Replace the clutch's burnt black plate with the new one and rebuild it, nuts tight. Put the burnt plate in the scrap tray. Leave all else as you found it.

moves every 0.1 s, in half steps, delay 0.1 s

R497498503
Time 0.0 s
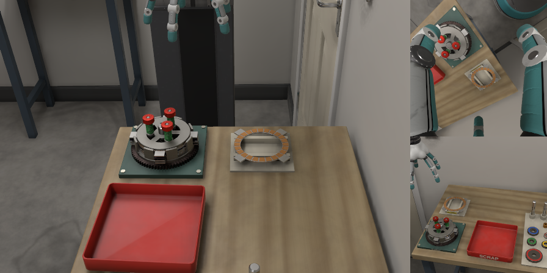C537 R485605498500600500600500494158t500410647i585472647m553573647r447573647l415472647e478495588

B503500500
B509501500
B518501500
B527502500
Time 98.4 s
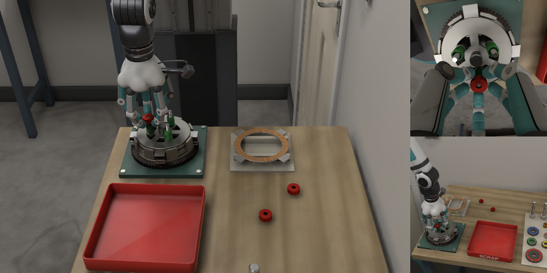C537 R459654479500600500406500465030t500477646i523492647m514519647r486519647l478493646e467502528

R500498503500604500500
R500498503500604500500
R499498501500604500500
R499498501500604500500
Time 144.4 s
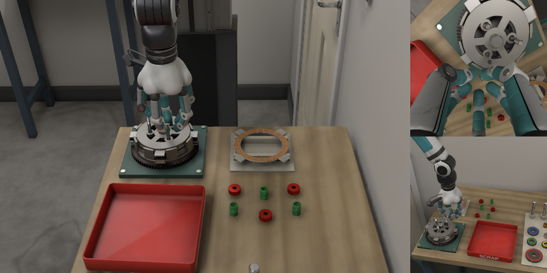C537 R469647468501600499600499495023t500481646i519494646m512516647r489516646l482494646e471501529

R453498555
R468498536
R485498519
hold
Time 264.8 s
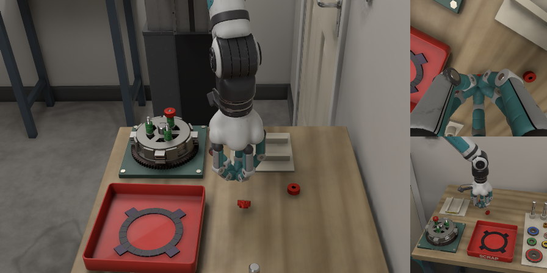C537 R504659438500600499589499453003t500490643i508497642m505507642r494508642l491497641e491526508

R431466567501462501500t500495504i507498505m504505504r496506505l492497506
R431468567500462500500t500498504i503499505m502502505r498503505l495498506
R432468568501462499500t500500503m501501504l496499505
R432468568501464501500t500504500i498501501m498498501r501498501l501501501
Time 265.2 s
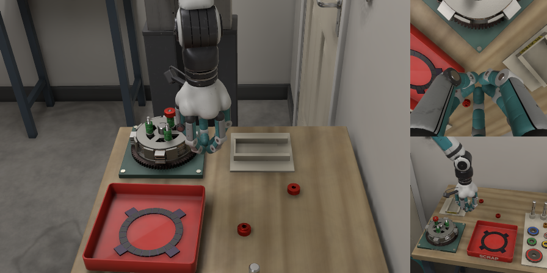C537 R487651454501600499599499485011t500487647i512496647m508511647r492512646l485495647e481509519

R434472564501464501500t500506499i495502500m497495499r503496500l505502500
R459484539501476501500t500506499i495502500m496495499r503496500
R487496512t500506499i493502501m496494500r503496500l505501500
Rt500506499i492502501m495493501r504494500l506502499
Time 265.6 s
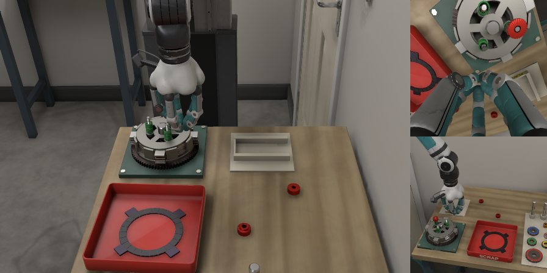C537 R478648463500600500600500502006t500490648i510497649m506510649r493509648l488496648e477504525

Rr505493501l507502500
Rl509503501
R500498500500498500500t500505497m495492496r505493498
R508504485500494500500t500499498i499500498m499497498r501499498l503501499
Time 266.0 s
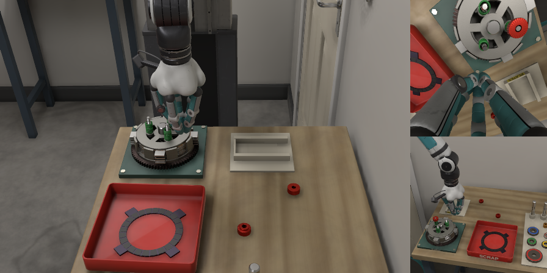C537 R479648463500600500600500503005t500490649i509498651m506510652r494508652l489496652e477504525

R519510467500488500500t500489498i510497498m505506497r495508497l493498497
R531516448500478500500t500484498i518494497m511514497r491513496l486496495
R538520434499468499500t500487498i518495497m508510495r492512496l485496495
R542522430499464499500t500493499i512496497l488496497
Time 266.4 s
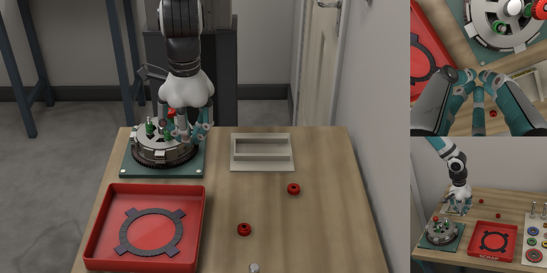C537 R485652452500600500598500519028t500476647i520494649m513518648r488516647l482494647e480511517

R544520429500464500500i504498498
R543520427500464500500
R543522427499464499500l499500500
R543522427499466499500
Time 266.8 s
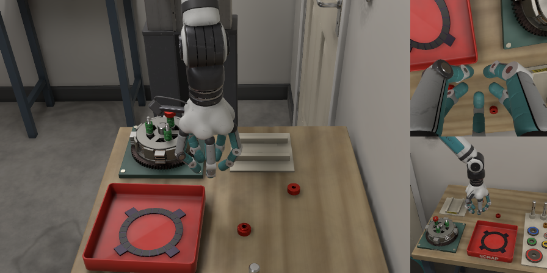C537 R495657435500600501589500545035t500474646i524492647m515520647r485521647l476492647e485524508

R542520430499466499500
R541520432499466499500
R538518437497468500500
R528514451497478500500
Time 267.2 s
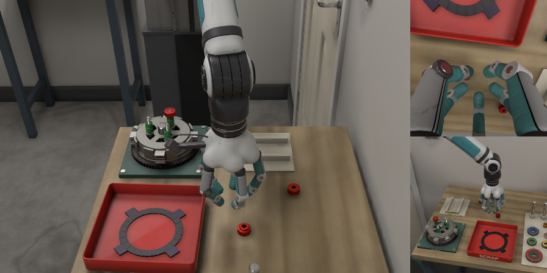C537 R503661421500600501576500564035t500474646i524492647m515520647r485521647l476492647e489536502

R517508468499488499500
R508502488499494499500
hold
hold
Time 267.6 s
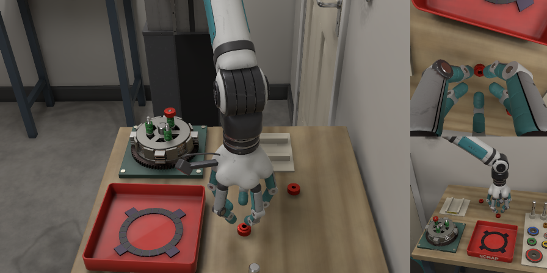C537 R507663415500600500570500571035t500474646i524492647m515520647r485521647l476492647e491545499

hold
R500512503500490500500
R501528504500480500500
R502542506500472500500
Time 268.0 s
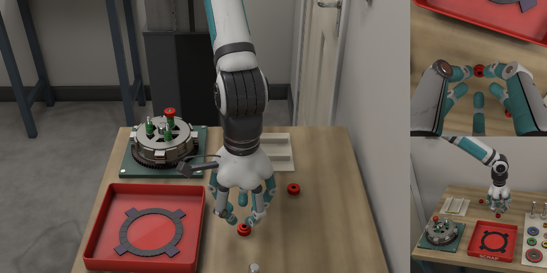C537 R507665415500600500566500575035t500474646i524492647m515520647r485521647l476492647e491546499

R504546507500466500500
R502538506500470500500
R500528503499476499500t500501500i498501500m499499500r501498500l502501500
R497514503499486499500t500505500i495502500m497496500r503496500l505502500
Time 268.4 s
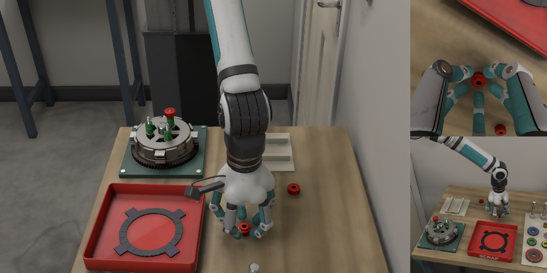C537 R508675416500600500546500589035t500474646i524492647m515520647r485521647l476492647e492553497

hold
Rt500505500i495502500m497496500r503496500l505501500
R499498501500500500500t500505500i495502500m497496500r503495500l505502500
R499498501500498500500t500505500i495502500m497496500l505502500
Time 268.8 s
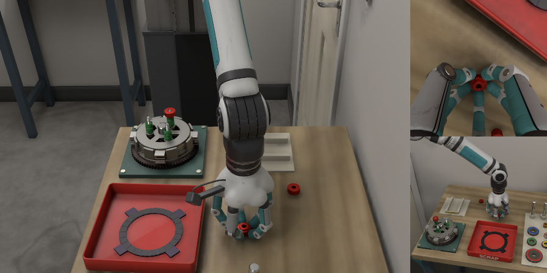C537 R508676416500600500544500590025t500480647i519494647m512517647r488517647l481494647e492553497

Rt500501500i498500499m499499499r501498499l502500499
Rt500504497i492502495m495493495r505493495l508502495
Rt500509494i485504491m491487491r509487491l515505491
Rt500513493i481506489m489484489r511484489l519506489
